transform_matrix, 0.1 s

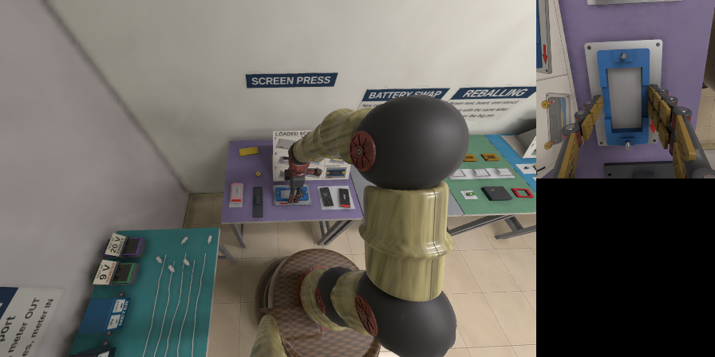R 439 43 738, -1 -1 -100, -100 4 1, 67. Camera 43 187 1505, 53 -4 -85, -8 -100 0
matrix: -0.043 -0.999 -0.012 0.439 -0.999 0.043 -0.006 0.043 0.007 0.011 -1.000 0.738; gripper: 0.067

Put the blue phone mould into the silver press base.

matrix: -0.041 -0.999 -0.012 0.440 -0.999 0.041 -0.007 0.042 0.007 0.012 -1.000 0.737; gripper: 0.079
